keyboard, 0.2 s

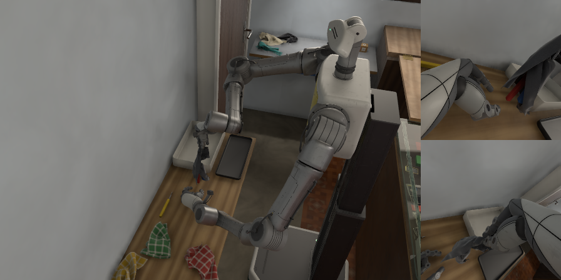R -26 1109 1234, 0 100 0, -40 0 92, 0, tips 17 41 135, 25 53 135, 6 53 137, -11 51 132. L -55 1331 1165, 25 47 85, 96 0 -28, 20, tips 14 -26 134, 17 -75 136, 7 -47 80, -11 -44 71. Base. Camera 1371, 1 66 75, 100 -1 0

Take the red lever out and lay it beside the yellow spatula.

R> thumb 0 0 1 L> d4 w17 i1 x1
